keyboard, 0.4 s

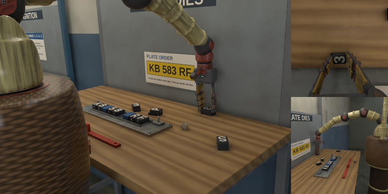R 252 408 1234, 6 100 5, -70 1 71, 47. Base. Camera 440, -2 27 96, 100 6 0

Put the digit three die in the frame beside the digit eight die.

> a36 r56 s3 q12 x8
